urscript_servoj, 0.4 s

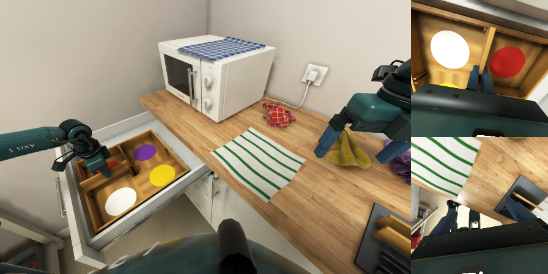R joints 111 63 -87 120 -71 104 -121, 361 -255 348, 0 -1 -100, 1 -100 1, 110. L joints 77 78 -98 101 -97 70 -17, 393 432 90, 0 0 -100, 66 75 0, 7. Torso joints 408. Base. Head 8 42. Camera 112 12 582, 73 10 -67, 14 -99 0
servoj([1.9312, 1.0991, -1.5169, 2.1003, -1.2390, 1.8087, -2.1056]) # right
rq_move(0) # right
servoj([1.3421, 1.3700, -1.7103, 1.7656, -1.6915, 1.2254, -0.3018]) # left
rq_move(238) # left
set_torso([0.408])
set_base([0.000, 0.000, 0.0000])
set_head([0.1414, 0.7346])

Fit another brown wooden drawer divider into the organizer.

servoj([1.3217, 1.3592, -1.7179, 1.7519, -1.6996, 1.1984, -0.3005]) # left
rq_move(254) # left
set_base([0.000, 0.000, -0.0001])
set_head([0.1435, 0.7332])
